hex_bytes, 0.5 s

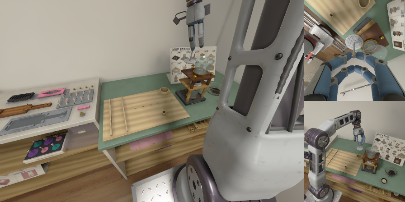R 213 131 527, 31 94 -13, 38 0 93, 7, tips 19 -12 146, 18 11 146, -18 5 143, -18 -5 143. Head -18 43. Camera 1313, 0 68 74, 100 0 0

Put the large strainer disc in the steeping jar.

46DBAC6D38228077F7FFF800800800800800800800800800800800800800800
